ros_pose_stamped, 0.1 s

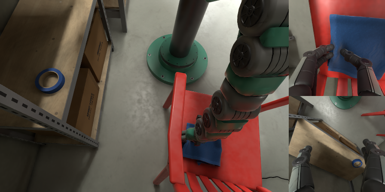R 533 0 910, 0 0 -100, -30 95 0, 126, tips 0 -75 146, 12 74 147, -12 74 147. L 326 715 452, 4 -2 -100, -85 53 -5, 15, tips 0 17 145, 12 -14 147, -12 -16 146. Camera 567 764 1226, -13 -38 -91, -95 31 1
right_pose: {position: {x: 0.5330, y: 0.0003, z: 0.9105}, orientation: {x: 0.150, y: -0.989, z: 0.000, w: 0.000}}
right_gripper: {position: 0.1261}
right_thumb: {thumb_x: 0.0000, thumb_y: -0.0749, thumb_z: 0.1456}
right_index: {index_x: 0.0115, index_y: 0.0736, index_z: 0.1467}
right_middle: {middle_x: -0.0115, middle_y: 0.0736, middle_z: 0.1467}
left_pose: {position: {x: 0.3256, y: 0.7149, z: 0.4524}, orientation: {x: -0.485, y: 0.874, z: -0.020, w: 0.012}}
left_gripper: {position: 0.0150}
left_thumb: {thumb_x: 0.0000, thumb_y: 0.0168, thumb_z: 0.1451}
left_index: {index_x: 0.0115, index_y: -0.0144, index_z: 0.1466}
left_middle: {middle_x: -0.0115, middle_y: -0.0160, middle_z: 0.1463}

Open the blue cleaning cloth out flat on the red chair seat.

right_pose: {position: {x: 0.5331, y: 0.0004, z: 0.9106}, orientation: {x: 0.150, y: -0.989, z: 0.000, w: 0.000}}
left_pose: {position: {x: 0.3225, y: 0.7167, z: 0.4514}, orientation: {x: -0.486, y: 0.874, z: -0.021, w: 0.012}}
left_gripper: {position: 0.0074}
left_thumb: {thumb_x: 0.0000, thumb_y: 0.0128, thumb_z: 0.1451}
left_index: {index_x: 0.0115, index_y: -0.0094, index_z: 0.1467}
left_middle: {middle_x: -0.0115, middle_y: -0.0120, middle_z: 0.1463}
